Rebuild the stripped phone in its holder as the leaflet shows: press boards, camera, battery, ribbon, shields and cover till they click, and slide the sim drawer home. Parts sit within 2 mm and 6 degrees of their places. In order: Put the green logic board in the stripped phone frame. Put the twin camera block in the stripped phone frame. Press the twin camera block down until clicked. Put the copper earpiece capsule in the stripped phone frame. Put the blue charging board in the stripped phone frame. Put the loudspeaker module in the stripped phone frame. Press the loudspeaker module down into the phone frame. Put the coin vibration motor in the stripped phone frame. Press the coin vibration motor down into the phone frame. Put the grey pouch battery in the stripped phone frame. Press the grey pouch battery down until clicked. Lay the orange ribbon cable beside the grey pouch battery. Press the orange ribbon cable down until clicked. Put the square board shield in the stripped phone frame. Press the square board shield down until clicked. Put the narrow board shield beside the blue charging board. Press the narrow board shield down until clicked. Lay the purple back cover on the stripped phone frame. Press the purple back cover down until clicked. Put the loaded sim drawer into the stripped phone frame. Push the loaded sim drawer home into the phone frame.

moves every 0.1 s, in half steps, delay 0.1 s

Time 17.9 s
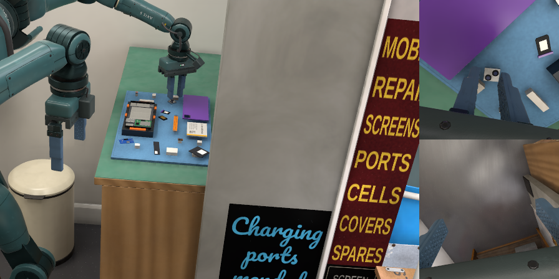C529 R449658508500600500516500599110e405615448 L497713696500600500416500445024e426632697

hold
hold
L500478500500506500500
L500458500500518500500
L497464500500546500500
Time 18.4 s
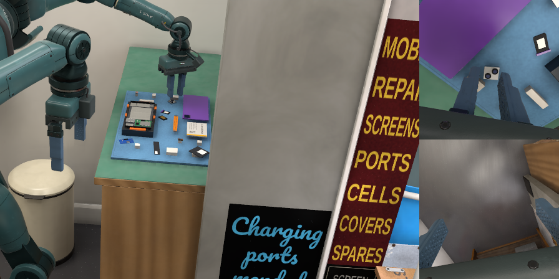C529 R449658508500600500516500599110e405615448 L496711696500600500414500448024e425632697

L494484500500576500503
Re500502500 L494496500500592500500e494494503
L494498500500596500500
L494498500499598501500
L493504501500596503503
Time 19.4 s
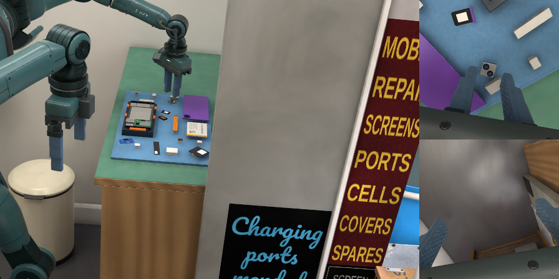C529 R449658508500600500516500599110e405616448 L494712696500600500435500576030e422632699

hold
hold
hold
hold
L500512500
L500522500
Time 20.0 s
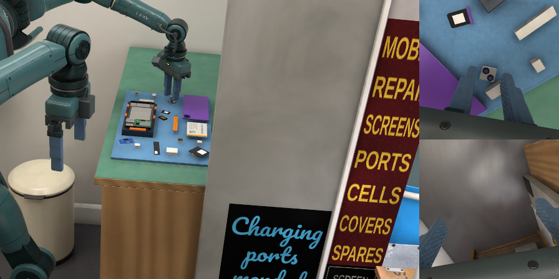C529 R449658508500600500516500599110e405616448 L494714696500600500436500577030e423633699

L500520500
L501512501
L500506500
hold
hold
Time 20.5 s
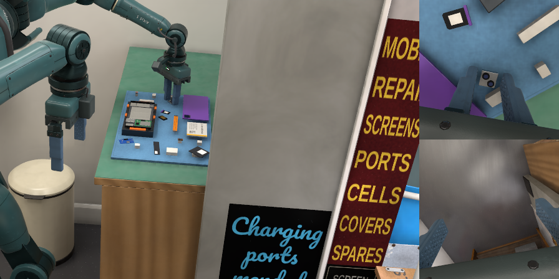C529 R449658508500600500516500599110e405616448 L494718696500600500436500577030e424633698

hold
hold
L500500500500500500483
hold
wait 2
L500488500
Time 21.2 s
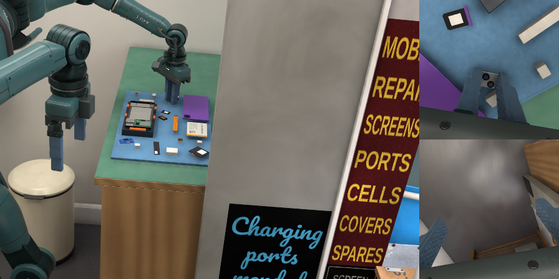C529 R449658508500600500516500599110e405616448 L494718696500600500436500577019e424633698

L500466500
L491450484500492500500
L477448453500480500500
L461462424500466500500
L453484405499458501500
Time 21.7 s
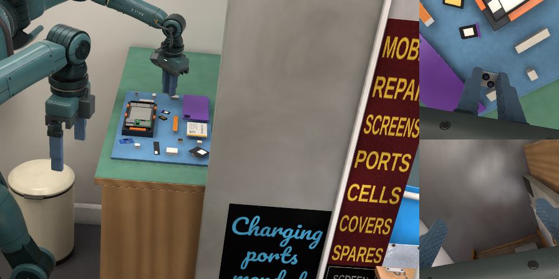C529 R449658508500600500516500599110e405616448 L491708690501600501428500570019e419632700

L447498397499454501500
L446502392500452500500
L446500392500450500500e500496500
Re499496501 L447500394499450501500e514490495
L449500395499452501500
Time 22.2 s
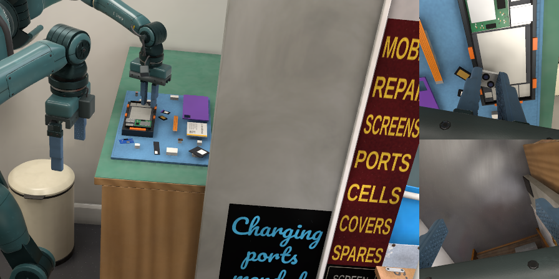C529 R449658508500600500516500599110e405615448 L476707662501600501406500533019e415632702

L453500403500454500500
L460508423500464500500
L476520452497476500500
L488520478497488500500
L496510493
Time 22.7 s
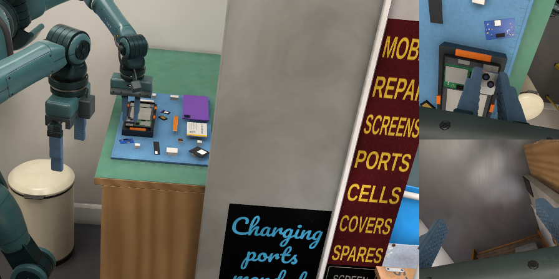C529 R449658508500600500516500599110e405615448 L466709642500600500400500502019e422631699

hold
L500500500
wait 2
L501504501500498500500
L503506503
L501506501500498500500
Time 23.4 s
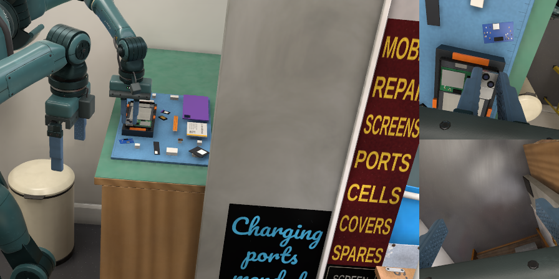C529 R449658508500600500516500599110e405615448 L466710641501600500400501500019e423631699

L500506500
hold
hold
hold
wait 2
L500500500500500500510
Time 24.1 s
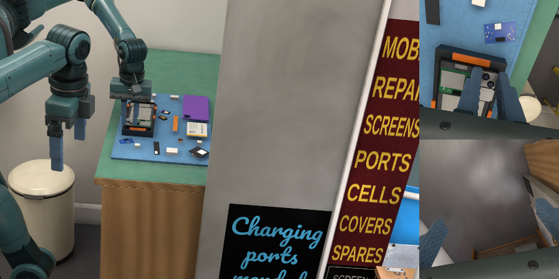C529 R449658508500600500516500599110e405615448 L466711642500600500400500500019e423631698

L500500500500500500505
hold
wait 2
L500496500
L500494500
hold
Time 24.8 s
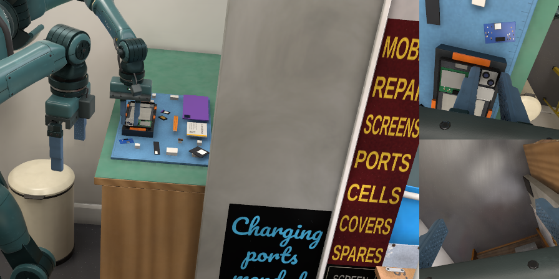C529 R449658508500600500516500599110e405615448 L466711642501600500400501500024e423631698

hold
L500500500500500500476
hold
hold
hold
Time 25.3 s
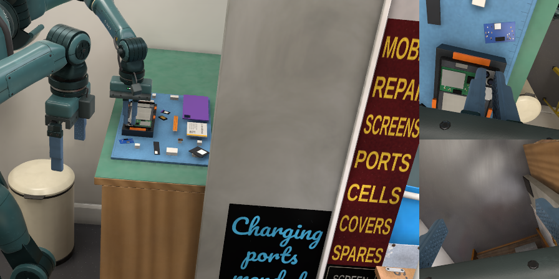C529 R449658508500600500516500599110e405615448 L466711642501600500400501500005e423631699

hold
hold
L501500501
L500500506
L500502508
L500504506500502500500
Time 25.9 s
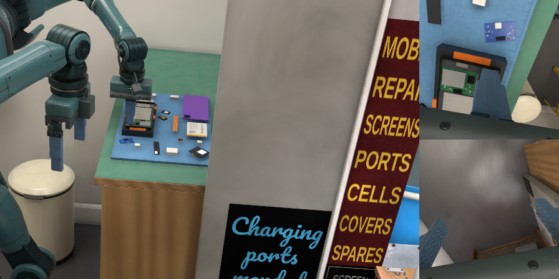C529 R449658508500600500516500599110e405615448 L466711642500600500400500500000e422631699

L501506501
L500510500
L500514500
L500518500
L500522500
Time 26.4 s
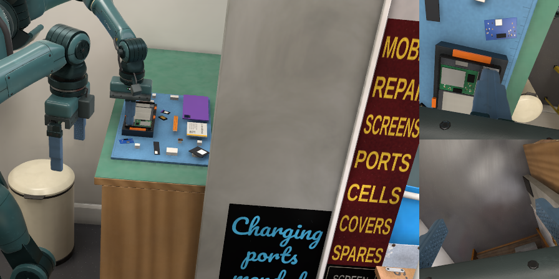C529 R449658508500600500516500599110e405615448 L466712643501600500400501501000e422632699

hold
hold
hold
L500510500
L503498500
L511482498
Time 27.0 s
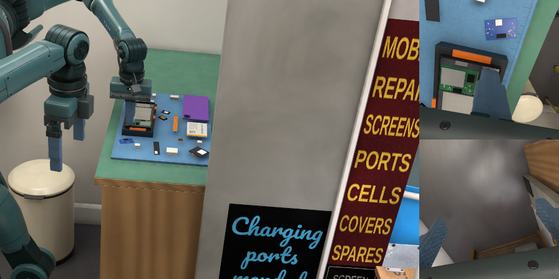C529 R449658508500600500516500599110e405615448 L466712643501600500400501500000e422632699

L524468494500500500510
L555476486
L586492482500500500517
L604500479e578484452
L607500476500500500507e578484443
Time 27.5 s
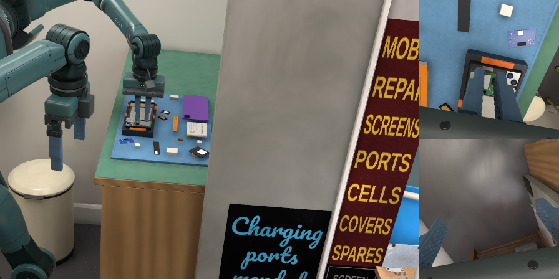C529 R449658508500600500517500599110e405615448 L478707640500600500400500500017e430630695

L600502477e571494441
L589508482e558500445
L557520489e537508464
L526526496e519510480
L507520499e506508495
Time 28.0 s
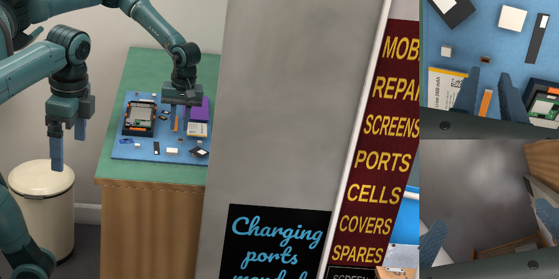C529 R449658508500600500516500599110e405615448 L502709635499600500400499500024e447629681

Re501506499 L503508500e499506499
hold
hold
hold
hold
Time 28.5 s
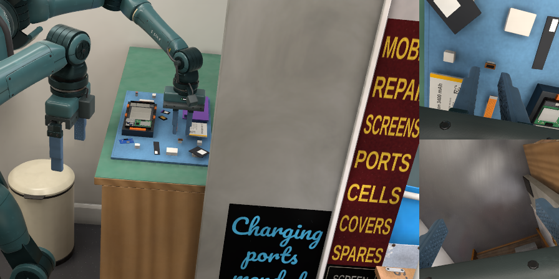C529 R449658508500600500516500599110e405616448 L503712635500600500400500500024e448630680

L500512500500498500500
L500522500
L500522500
L500514500
hold
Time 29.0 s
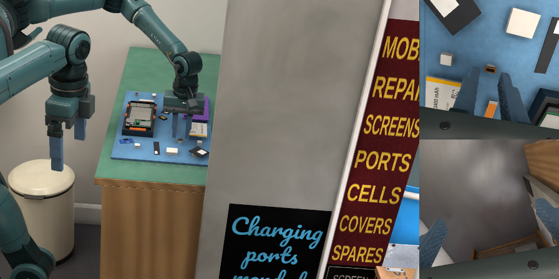C529 R449658508500600500516500599110e405616448 L503715635500600500400500499024e449631679

L500502500
hold
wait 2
L500500500500500500484
hold
hold
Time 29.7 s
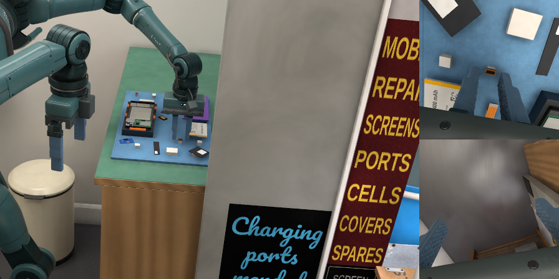C529 R449658508500600500516500599110e405616448 L503716635500600500400500500021e449631679

hold
hold
hold
L497486500500500500505
L496462501
L471452507
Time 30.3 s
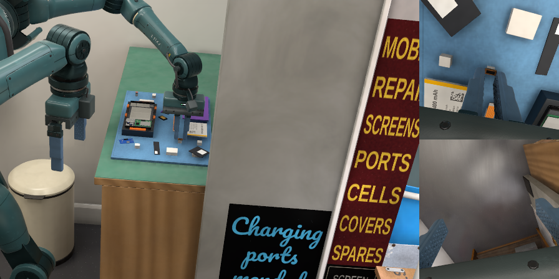C529 R449658508500600500516500599110e405616448 L502715635500600500400500500013e448631679

L430462520
L398480530
L388492531
L407506525
L441522515
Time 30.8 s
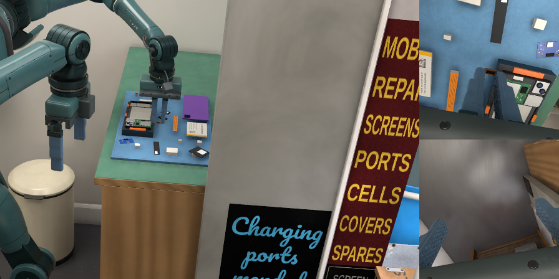C529 R449658508500600500516500599110e405616448 L483706640501600500400501500013e433629693

L471526507e487502506
hold
hold
L500500500
hold
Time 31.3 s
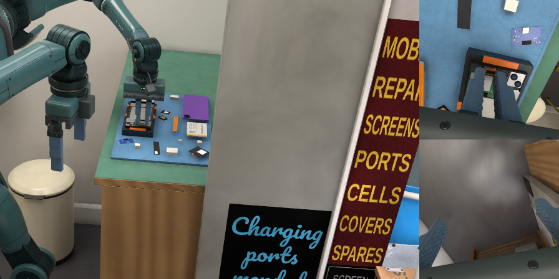C529 R449658508500600500517500599110e405616448 L475710642500600500400500500013e428630696

hold
L501504501
L501508501
L500510500
L500508500
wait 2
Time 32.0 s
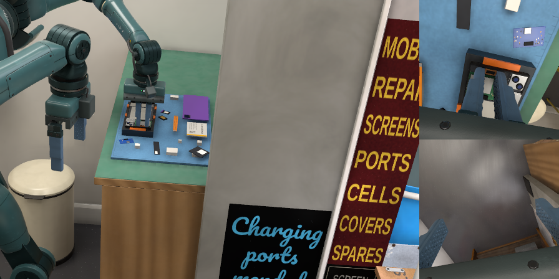C529 R449658508500600500516500599110e405616448 L475712643500600500400500500013e429630695

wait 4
L499500501
hold
hold
hold
L500500497
hold
hold
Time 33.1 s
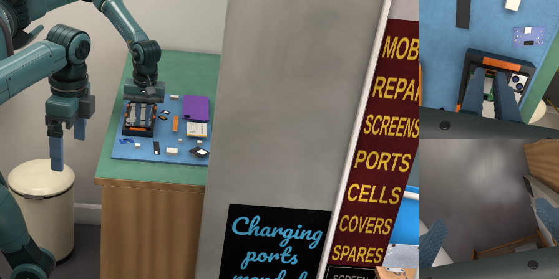C529 R449658508500600500516500599110e405616448 L475712643500600500400500500013e428630696

hold
hold
L500500500500500500510
L500500500500500500505
hold
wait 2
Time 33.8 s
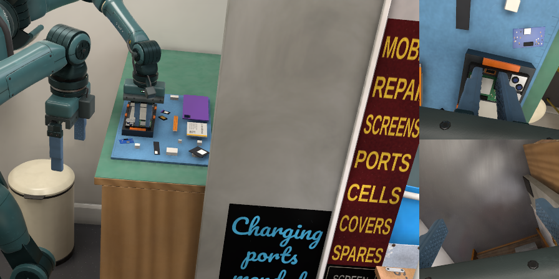C529 R449658508500600500516500599110e405616448 L475712642500600500400500500018e429630695

L500496500
hold
L500496500
L500498500500500500482
hold
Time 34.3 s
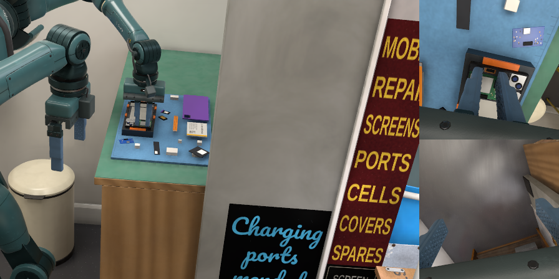C529 R449658508500600500516500599110e405616448 L475711642500600500400500500018e428630696

hold
hold
hold
L500506503
L500510503500502500500
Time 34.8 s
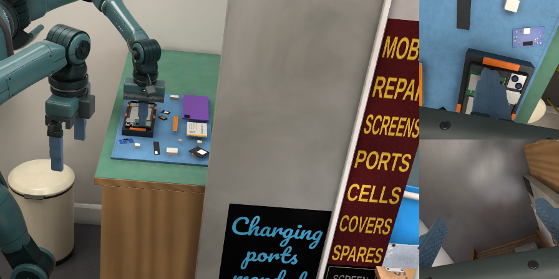C529 R449658508500600500516500599110e405616448 L475711642500600500400500500000e428630696

L500508503
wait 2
L500502500
L500496500500498500510
L493478493500494500507
L484464482500486500515
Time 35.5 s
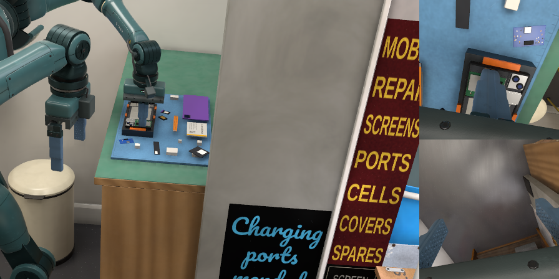C529 R449658508500600500516500599110e405616448 L475712643500600500400500500001e428630696

L464472457500468500500
L448492439500454500511
L459514451500462500500
L477528475500478500500
L491522490
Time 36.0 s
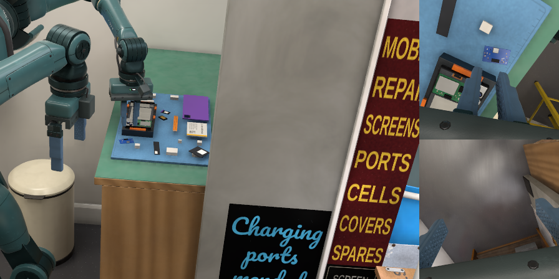C529 R449658508500600500517500599110e405616448 L466708632500600500404501473019e430630695

L497508497500498500500
hold
hold
hold
L501524501
L501546501500502500500e515506489
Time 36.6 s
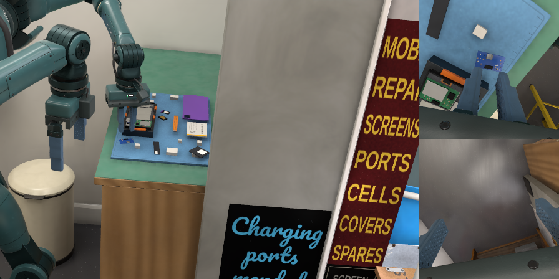C529 R449658508500600500516500599110e405616448 L465711631500600500405500469019e431631694

L500540503
L500520500
hold
L500502500
hold
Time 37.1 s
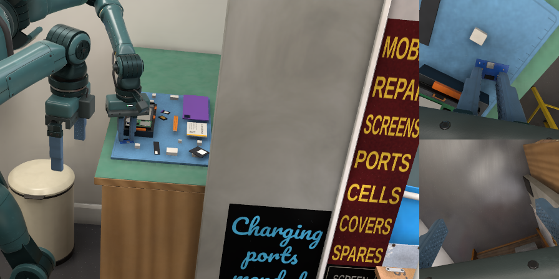C529 R449658508500600500516500599110e405616448 L465718631500600500405500470019e434632692

hold
hold
L500502500500500500489
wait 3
L500490500
L500468500500500500497
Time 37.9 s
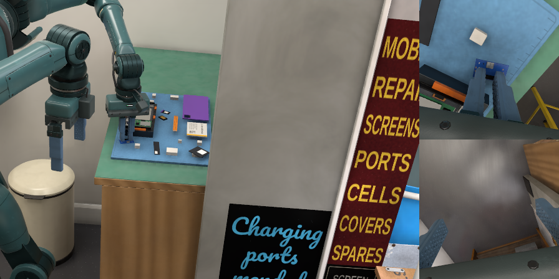C529 R449658508500600500516500599110e405616448 L465718631500600500405500470011e434632692

L502450509500486500500
L504444523500458500500
L505458536500432500500
L508482544500414500500
L510498550500406500500
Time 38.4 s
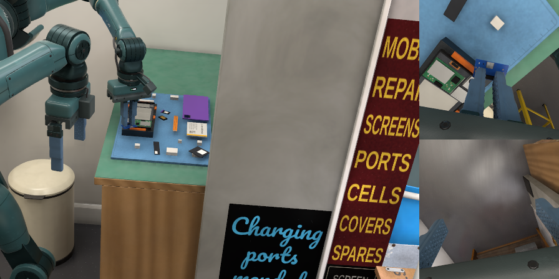C529 R449658508500600500516500599110e405616448 L466707636501600500417500444011e427630697

L510500553500402500500
L509500551500402500500
L510500550500404500500
L510500550500402500500
L510500553503402500500
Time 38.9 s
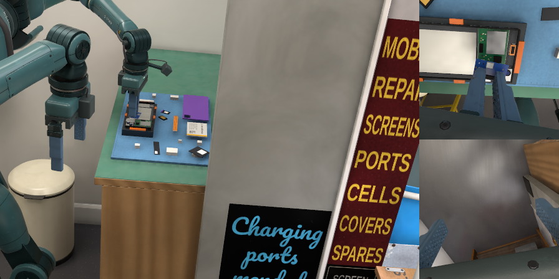C529 R449658508500600500516500599110e405616448 L468707649500600499492499400011e416633701

L510502553503402500500
L510500550500402500500
L509500551500402500500
L509500551500404500500
L510500550500406500500
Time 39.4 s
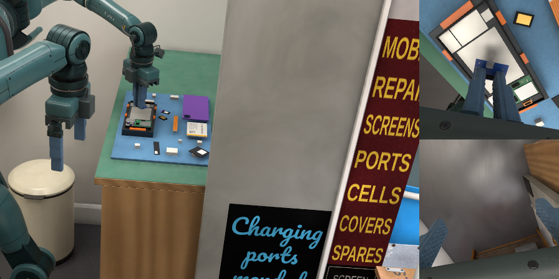C529 R449658508500600500516500599110e405616448 L471707663500600500574500433011e409634703

L507500547500410500500
L507508537501428499500
L504522523503458500500
L501524510501482501500
L501514501500494500500
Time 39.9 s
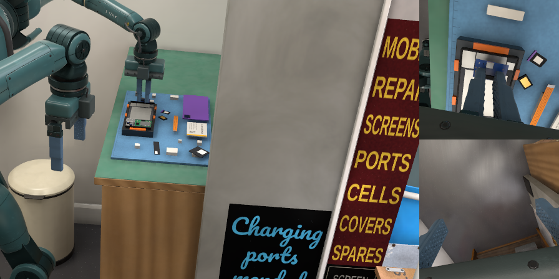C529 R449658508500600500516500599110e405616448 L473709674501600500600499497011e406634704

hold
hold
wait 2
L500504500
L500510500499502499500
hold
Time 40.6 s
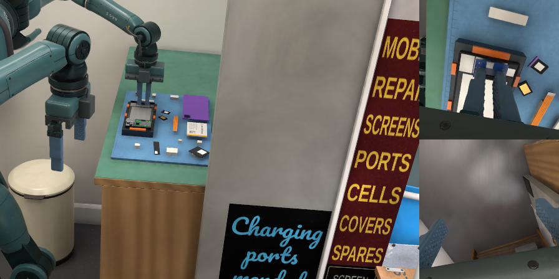C529 R449658508500600500516500599110e405616448 L473711674501600500600499499011e407634704

hold
hold
L500500500
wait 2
L500504500
L500506500
L500510500
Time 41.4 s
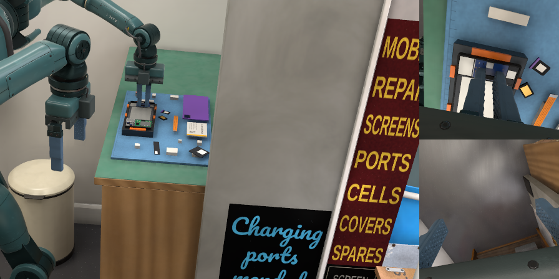C529 R449658508500600500516500599110e405616448 L473712674501600499600499499011e407634704

L500516500
L500520500
L500522500
hold
hold
